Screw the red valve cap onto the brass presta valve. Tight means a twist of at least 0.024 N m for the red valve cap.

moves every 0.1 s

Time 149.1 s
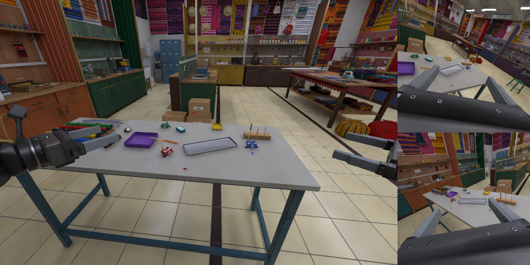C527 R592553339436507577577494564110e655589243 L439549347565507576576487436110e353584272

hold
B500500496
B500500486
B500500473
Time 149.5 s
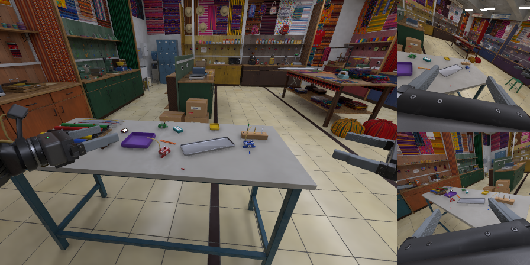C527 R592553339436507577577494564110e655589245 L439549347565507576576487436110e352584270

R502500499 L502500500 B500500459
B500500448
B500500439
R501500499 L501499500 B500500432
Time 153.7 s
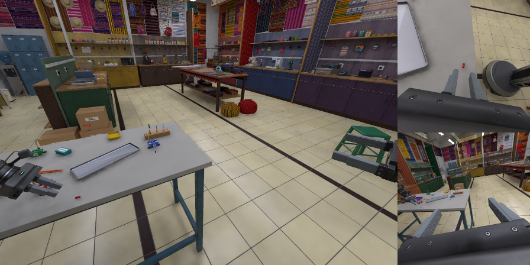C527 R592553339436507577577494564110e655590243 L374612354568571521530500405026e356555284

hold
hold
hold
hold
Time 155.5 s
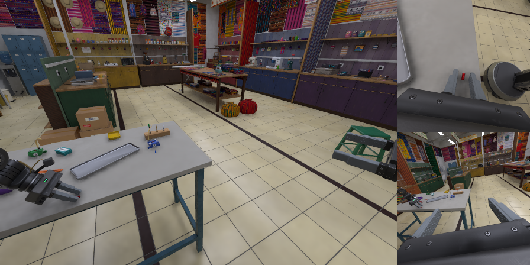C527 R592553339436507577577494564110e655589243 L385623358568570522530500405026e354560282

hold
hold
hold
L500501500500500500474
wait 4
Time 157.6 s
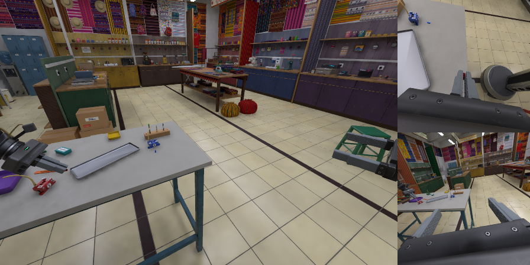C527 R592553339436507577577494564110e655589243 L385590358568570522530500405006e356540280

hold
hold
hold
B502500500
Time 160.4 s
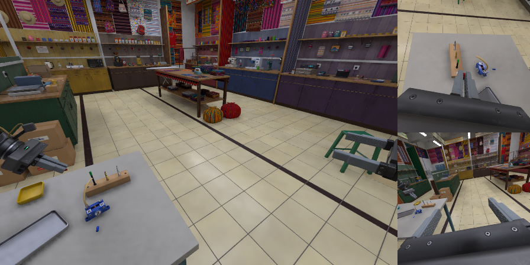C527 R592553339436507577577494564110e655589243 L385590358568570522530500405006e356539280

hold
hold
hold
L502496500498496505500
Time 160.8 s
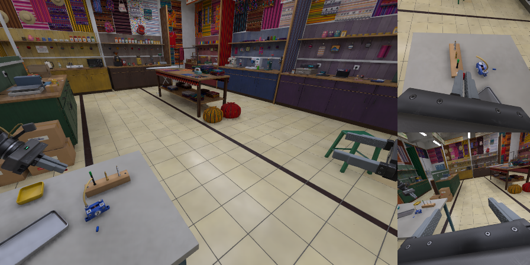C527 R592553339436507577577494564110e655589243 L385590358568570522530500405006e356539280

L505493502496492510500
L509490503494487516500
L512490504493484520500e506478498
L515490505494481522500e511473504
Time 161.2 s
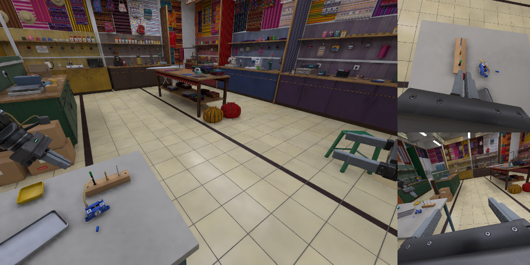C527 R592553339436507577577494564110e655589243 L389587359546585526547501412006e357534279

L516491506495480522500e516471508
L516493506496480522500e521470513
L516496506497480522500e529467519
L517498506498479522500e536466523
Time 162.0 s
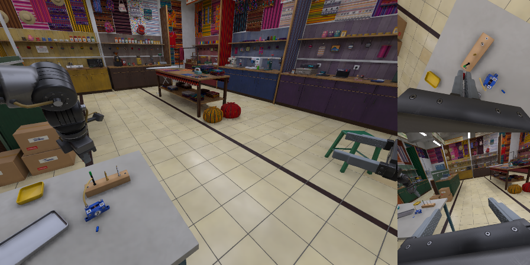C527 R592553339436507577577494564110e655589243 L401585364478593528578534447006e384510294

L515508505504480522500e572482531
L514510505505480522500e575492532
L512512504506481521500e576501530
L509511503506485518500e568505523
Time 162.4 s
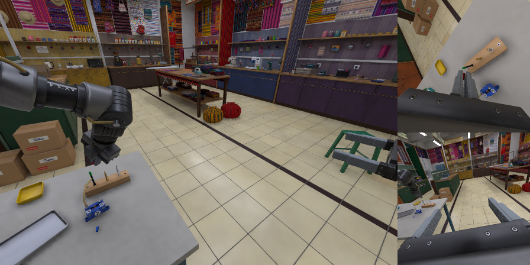C527 R592553339436507577577494564110e655589243 L407590366441578522573563474006e413506307

L506510501506489514500e555507516
L502505500504494508500e531505508
L500502500
hold
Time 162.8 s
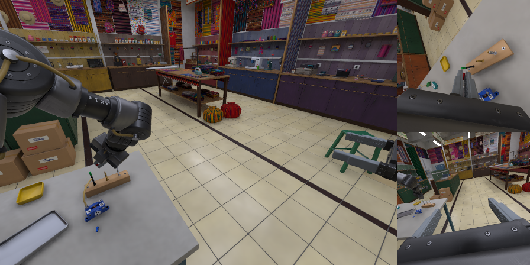C527 R592553339436507577577494564110e655589243 L408591367432570521568571482006e428508311

hold
hold
hold
hold
hold
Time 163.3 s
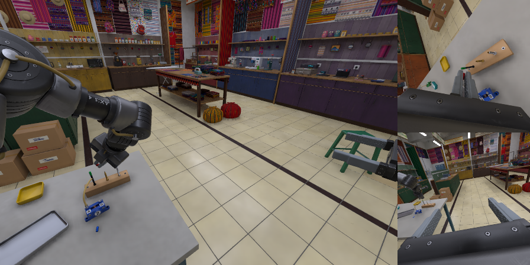C527 R592553339436507577577494564110e655589243 L408591367432571521568571482006e428508311

hold
hold
L499501501493507502500
L499503503486516504500
L498505506478527507500e497503502
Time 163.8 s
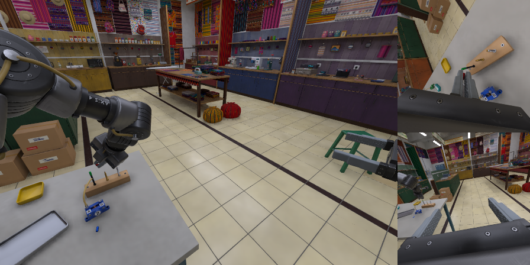C527 R592553339436507577577494564110e655589243 L408592367433571521564570469006e428508311

L498506508473534509500e494505502
L498507509471537510500e493506503
L498508508471537511500e494505503
L499509507471537512500e495505503
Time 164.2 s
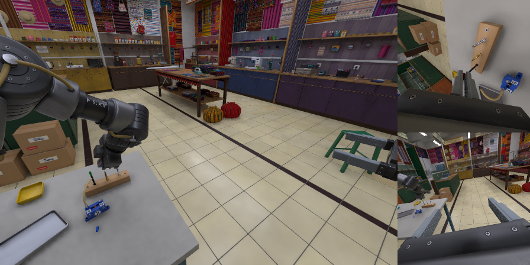C527 R592553339436507577577494564110e655589243 L407595370435571526528555421006e426509312

L499510506471538513500e495505503
L499510505471537513500e494505502
L498509504472536513500e494505502
L499509503476531511500e494504501
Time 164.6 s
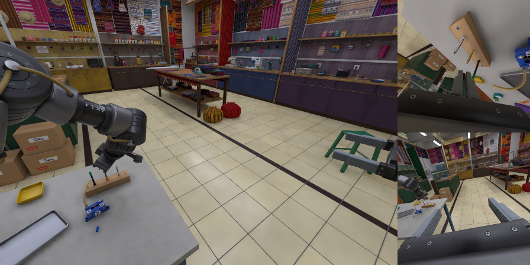C527 R592553339436507577577494564110e655589243 L407599373436571531474518405006e424512313

L500507501482523509500e496503501
L500504500490514505500
L500501500
hold
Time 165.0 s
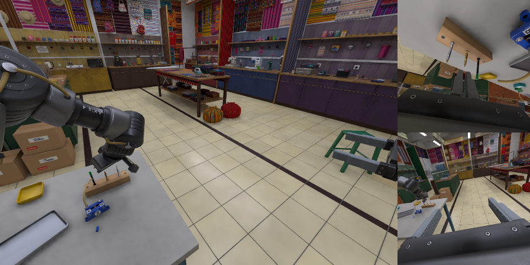C527 R592553339436507577577494564110e655589243 L407600373438571533453500412006e422512313

hold
hold
L500500500500500501500
hold
hold
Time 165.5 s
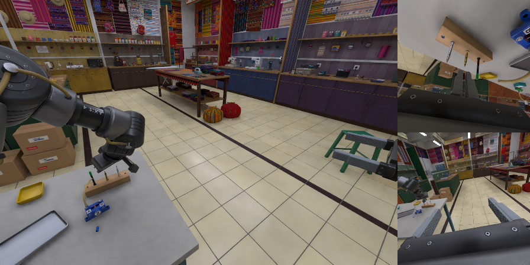C527 R592553339436507577577494564110e655589243 L407600373437571533453500412006e423512313

hold
L500503500
L500507500500500499500
L500508500
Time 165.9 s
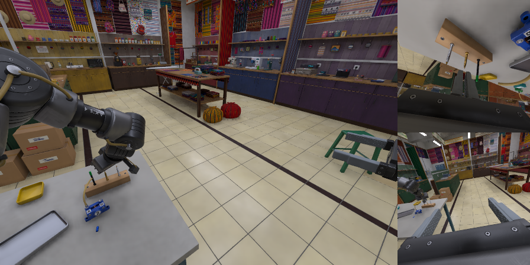C527 R592553339436507577577494564110e655589243 L407602373438571533453500412006e423513314

L500507500
L500506500
L500506500
L500506500
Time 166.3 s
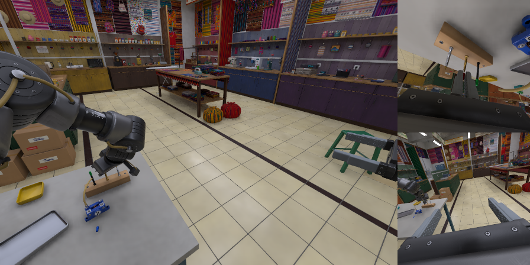C527 R592553339436507577577494564110e655589243 L407605373438571533453500412006e422515315

L500506500
L500505500
L500505500
hold
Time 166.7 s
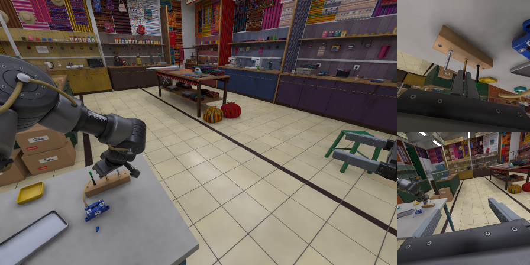C527 R592553339436507577577494564110e655589243 L407606373438571533453500412006e423516316

hold
L499501500500500500514
hold
hold
hold
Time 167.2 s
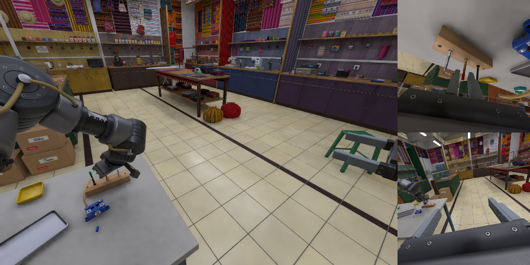C527 R592553339436507577577494564110e655589243 L407607373438571533453500412020e423516316

L500500500499500498500
L500499500495497490500e477502497
L500497500491494481500
L498498500489491476500
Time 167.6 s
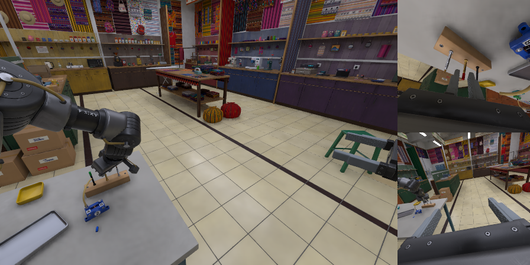C527 R592553339436507577577494564110e655589243 L407606373446580526456500410020e415517314

L498499500489489474500
L499500500490486473500
L500500501491484473500
L500501501493482472500
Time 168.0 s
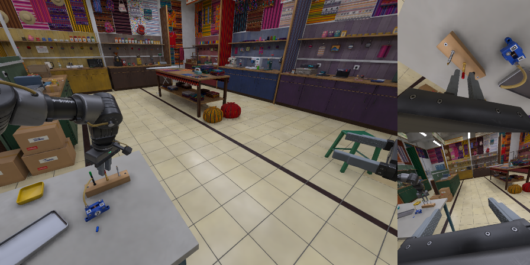C527 R592553339436507577577494564110e655589243 L406606373476597507474500404020e405520313

L499501500496478474500
L499501500499464482500
L499500500500450493500
L501500500500442499500
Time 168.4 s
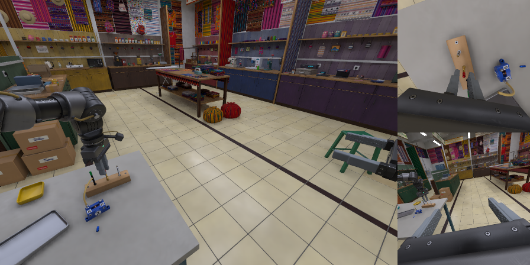C527 R592553339436507577577494564110e656589243 L407607373500600500521500402020e398526313

L501500500500439500500e496507501
L500500499500439500500e498502500
L499500499500439500500e501498500
L499500500500439500500
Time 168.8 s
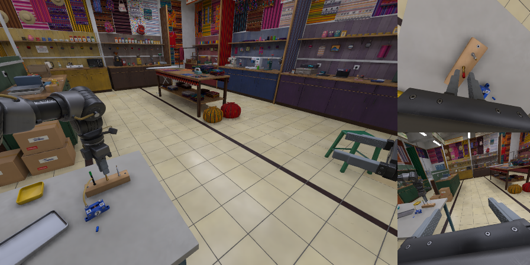C527 R592553339436507577577494564110e655589243 L406606373501600500581500442020e397527312

L500500500500439500500e501500502
L500500500499439500500e501499500
L500499500499440501500
L500500500500439500500e500500500
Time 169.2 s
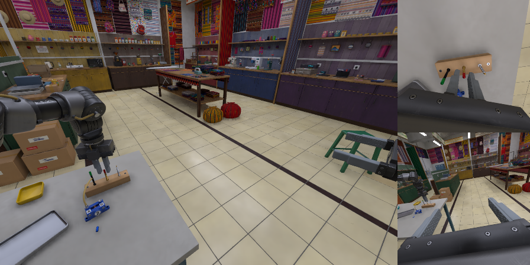C527 R592553339436507577577494564110e655589243 L406606373500600500595500532020e397528313

L500500500500439500500e500497499
L500500499500439500500
L500499499500439500500e500500501
L499500500499439500500e502498500
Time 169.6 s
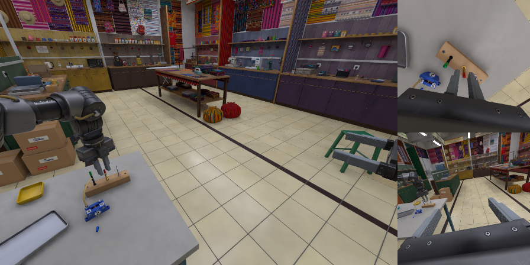C527 R592553339436507577577494564110e655589243 L406607373500600500538500593020e397528313

L500500500500440500500
L501500500500439500500e500500500
L500500500500439500500e501499500
L500499500499439500500e503499501
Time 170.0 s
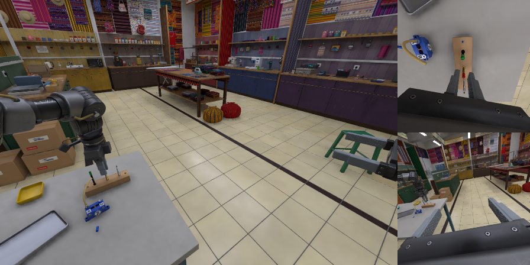C527 R592553339436507577577494564110e655589243 L406606373500600500456500590020e397527313

L500500499499439500500e501500501
L500500500500439500500e500499500
L500500500500439500500e500499500
L500500500500439500500e500500500
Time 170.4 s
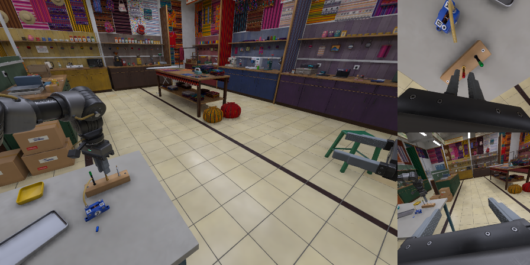C527 R592553339436507577577494564110e655589243 L406606373500600500404500527020e397527313

L500500499500439500500e500500501
L500500500500439500500
L499500500500442500500e498505501
L499500500500462500500
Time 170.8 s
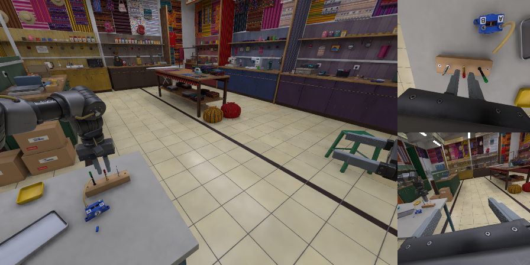C527 R592553339436507577577494564110e655589243 L406606373500600500415500447020e397529313

L500500499500484500500
hold
hold
hold
hold
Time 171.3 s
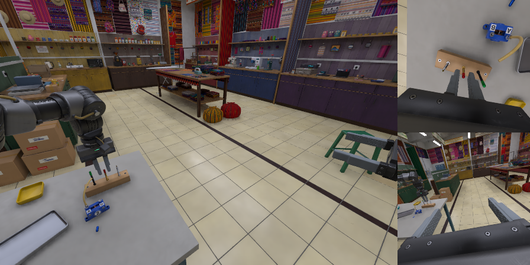C527 R592553339436507577577494564110e655589243 L406606373500600500423500436020e396529313

hold
L500500500500500500480
L500500501
hold
hold
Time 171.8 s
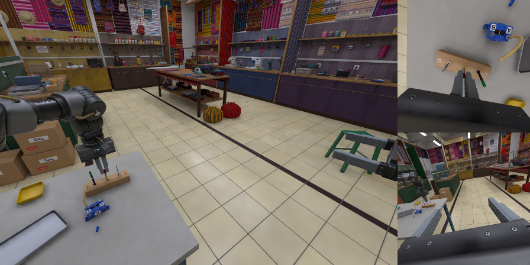C527 R592553339436507577577494564110e655589243 L406606373500600500423500436006e397529313

L499501501500513500500
L499501501500535500500
L499501500500552500500
L500501500500560500500e504488497
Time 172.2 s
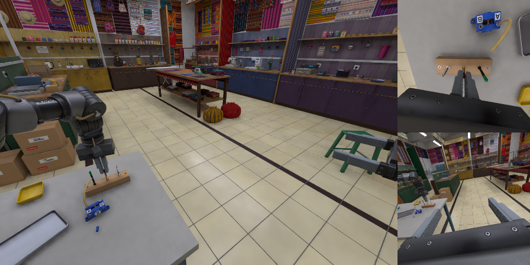C527 R592553339436507577577494564110e655589243 L406606374500600500404500471006e397527313

L500501500500561500500
L500501500500560500500
L500501500500560500500e502497499
L500501500500561500500e500500500
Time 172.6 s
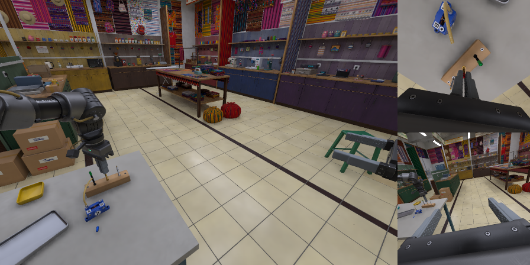C527 R592553339436507577577494564110e655589243 L406607373500600500415500552006e399524312

L499500500500560500500e499502500
L499500500500560500500
L500500500500560500500e500501500
L500500500500561500500
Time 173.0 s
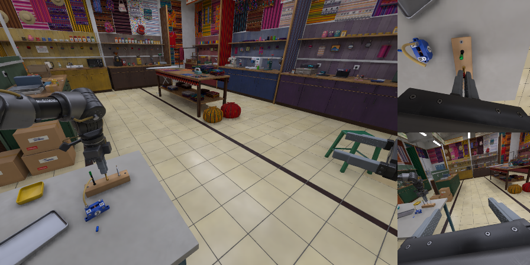C527 R592553339436507577577494564110e655589243 L406606373500600500481500598006e399523312

L500500500500560500500e499502500
L500500500501560500500e498501500
L500500500501561499500e498502501
L499500500500561499500e500500500
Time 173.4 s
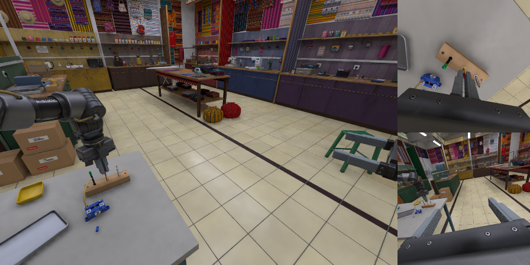C527 R592553339436507577577494564110e655589243 L406607373500600500560500580006e399524312

L500500500500561500500e500501500
L500500500501560500500e498501500
L500500500501560500500e499501501
L499500500500560500500
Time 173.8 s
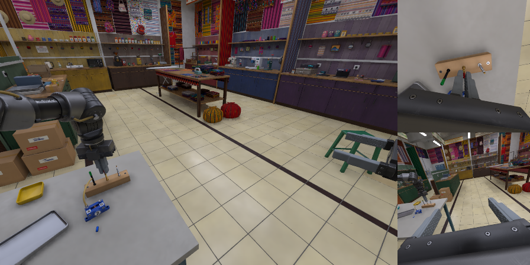C527 R592553339436507577577494564110e655589243 L406607373500600500600500508006e398524312

L500500500500560500500e501500500
L500500500500560500500
L500500500500560499500e499501500
L499500500500560499500e499501500
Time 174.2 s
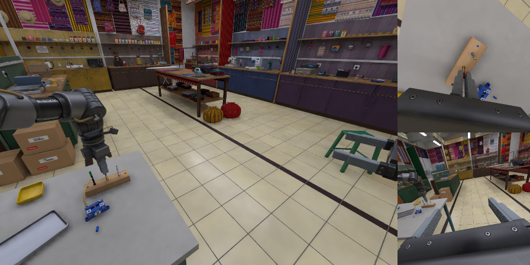C527 R592553339436507577577494564110e655589243 L406607373500600500573500432006e399523312

L499500500500561500500e498502500
L500500500501560500500
L500500500501560500500e500498499
L500500500500561500500
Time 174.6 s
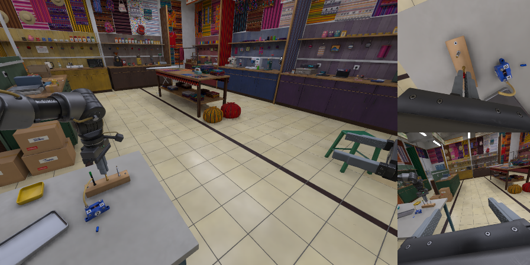C527 R592553339436507577577494564110e655589243 L406607373500600500498500400006e399523312

L499500500500548500500
L500500500500526500500
hold
hold
